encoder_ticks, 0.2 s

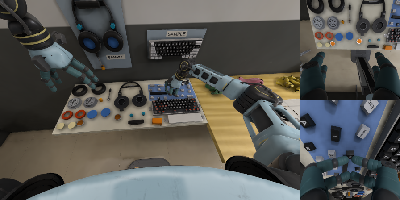R joints 66 38 -75 73 -89 75 26, 550 -159 26, -3 35 -93, -100 -7 0, 5, tips 19 -10 110, 19 11 110, -19 7 108, -19 -6 108. L joints 122 61 -95 114 -66 104 -35, 396 240 302, 0 0 -100, 0 -100 0, 112, tips 19 66 131, 19 -66 131, -19 -66 131, -19 66 131. Torso joints 719. Camera 126 -5 558, 57 -4 -82, -8 -100 0
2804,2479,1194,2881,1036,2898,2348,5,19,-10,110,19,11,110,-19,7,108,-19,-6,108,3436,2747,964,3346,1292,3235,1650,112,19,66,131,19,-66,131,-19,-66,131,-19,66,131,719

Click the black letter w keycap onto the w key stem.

2804,2511,1190,2999,1017,2892,2453,0,19,-7,108,19,5,107,-19,5,106,-19,-4,107,3436,2748,964,3347,1293,3235,1650,112,19,66,131,19,-66,131,-19,-66,131,-19,66,131,719
